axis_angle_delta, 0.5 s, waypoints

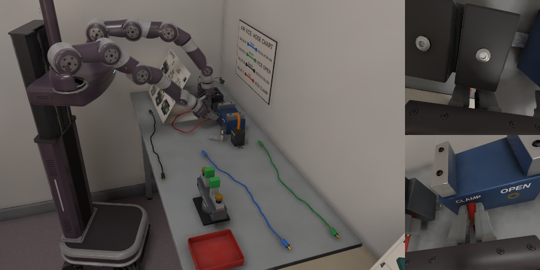R 608 185 51, 71 35 -61, 36 -93 -11, 14. L 566 303 46, 4 7 -100, 36 -93 -5, 14. Base. Camera 632 -1367 897, -5 85 -53, 100 6 2

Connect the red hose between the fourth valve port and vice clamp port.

right position: 0.0 -0.1 0.1; rotation: 0.28 -0.73 -0.63 1.1; gripper: 2.6
left position: -0.1 0.0 -0.1; rotation: 0.32 -0.95 0.04 1.1; gripper: 2.8
base: 0.1 0.0 0.0
